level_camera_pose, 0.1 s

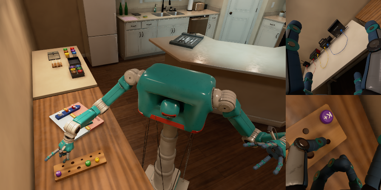R -445 956 707, -35 89 -29, -64 0 77, 37, tips 0 -25 123, 94 0 110, 0 25 123, 17 0 79. L 502 652 501, -91 14 -38, -38 3 92, 126, tips 0 73 123, 73 0 123, 0 -73 123, -73 0 123. Base. Camera 1904, 2 57 82, 100 -3 0
R389739427465589471436500577037t500500500i500500500m500500500r500500500 L626663375409514462462503592126t500500500i500500500m500500500r500500500 B500500500

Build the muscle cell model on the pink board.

R389739417466589470435500576036t500499500r500500501
